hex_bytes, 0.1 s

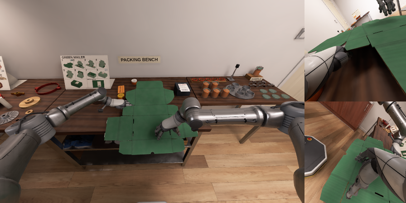R 96 569 343, 11 99 1, -99 11 -3, 104, tips 9 -10 133, 25 112 135, 6 113 135, -12 113 131. L -205 624 580, 25 97 7, -93 26 -26, 40, tips 30 -105 101, 29 -155 105, 5 -166 109, -19 -157 105. Base. Camera 1384, 0 66 75, 100 0 0

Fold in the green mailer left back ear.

6F67E480179E8048140008008008008008008008008008008008008008008008008008008009F98008008008008008008007F77F1800800800800800800
